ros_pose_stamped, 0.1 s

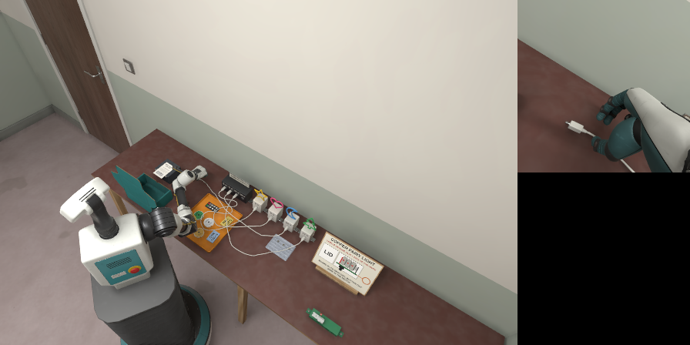R 558 -462 60, 26 -10 -96, 53 -82 22, 26, tips 15 26 124, 24 67 126, 6 68 125, -10 40 66, -22 39 59. Base. Camera -749 -214 1617, 58 -30 -76, -41 -91 4
pose: {position: {x: 0.5579, y: -0.4617, z: 0.0597}, orientation: {x: 0.948, y: 0.287, z: 0.110, w: 0.085}}
gripper: {position: 0.0264}
thumb: {thumb_x: 0.0152, thumb_y: 0.0262, thumb_z: 0.1242}
index: {index_x: 0.0236, index_y: 0.0674, index_z: 0.1256}
middle: {middle_x: 0.0065, middle_y: 0.0679, middle_z: 0.1254}
ring: {ring_x: -0.0101, ring_y: 0.0402, ring_z: 0.0661}
little: {little_x: -0.0216, little_y: 0.0394, little_z: 0.0592}
base: {forward: 0.0000, left: 0.0000, turn_left: 0.000}

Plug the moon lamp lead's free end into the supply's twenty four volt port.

pose: {position: {x: 0.5733, y: -0.4608, z: 0.0485}, orientation: {x: 0.953, y: 0.296, z: 0.066, w: 0.029}}
gripper: {position: 0.0266}
thumb: {thumb_x: 0.0152, thumb_y: 0.0263, thumb_z: 0.1242}
middle: {middle_x: 0.0065, middle_y: 0.0678, middle_z: 0.1253}
ring: {ring_x: -0.0102, ring_y: 0.0402, ring_z: 0.0657}
little: {little_x: -0.0209, little_y: 0.0395, little_z: 0.0586}
base: {forward: 0.0001, left: 0.0001, turn_left: 0.000}
